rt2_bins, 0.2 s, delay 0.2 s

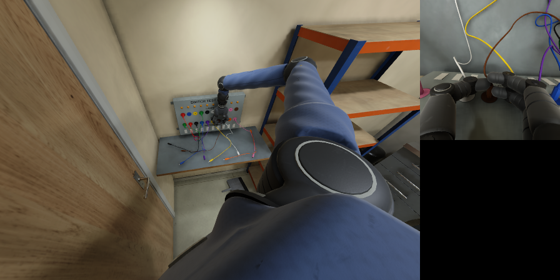R 706 -754 152, 8 -2 -100, 56 83 3, 0, tips 0 -11 159, 15 4 158, -15 14 160. Base. Head -44 46. Camera 109 -64 911, 49 -48 -73, -70 -72 0

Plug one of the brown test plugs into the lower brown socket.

0 126 130 129 128 128 128 210 128 124 128 128 131 129 128 130 128 128 128 128 128 128
